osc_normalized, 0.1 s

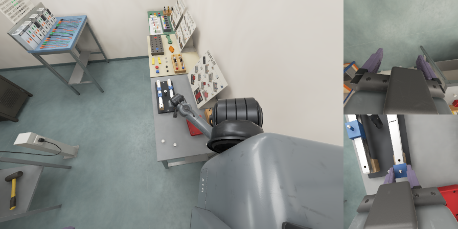R 268 -565 926, 16 -41 -90, -93 -36 0, 33. L 579 275 968, 0 0 -100, 0 -100 0, 94. Base. Head -77 60. Camera 174 -65 1673, 11 -49 -87, -98 -22 0

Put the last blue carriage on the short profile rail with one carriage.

[0.024, -0.059, 0.003, 0.000, 0.000, 0.000, 0.50, 0.000, 0.000, 0.000, 0.000, 0.000, 0.000, -1.00, 0.000, 0.000, 0.000, 0.000, 0.000]
